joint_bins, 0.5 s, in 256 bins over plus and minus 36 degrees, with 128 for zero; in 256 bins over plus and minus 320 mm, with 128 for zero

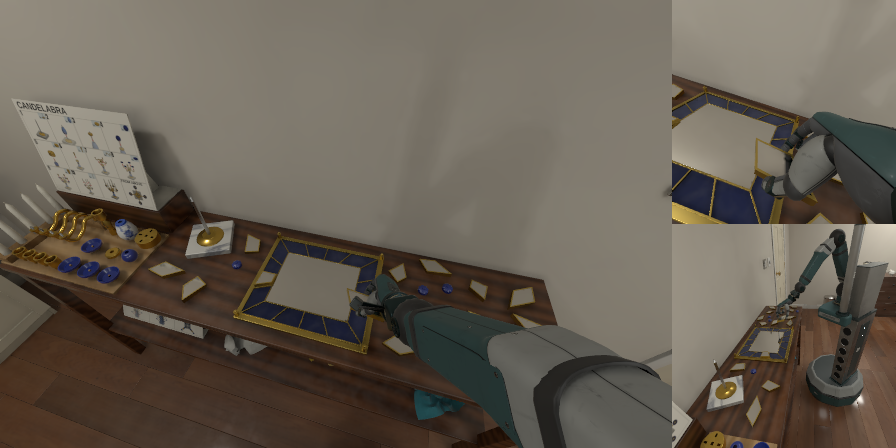R joints -68 14 130 -6 42, 216 476 912, -30 33 -89, 81 58 -5, 26, tips 16 17 124, 15 73 125, 6 45 63. Torso joints 561. Base. Head 57 46. Camera -16 241 1514, 38 59 -72, 84 -54 0

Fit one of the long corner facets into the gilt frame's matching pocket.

106 151 136 97 131 30 128 128 128 128 128 128 128 128 128 128 128 128 128 128 128
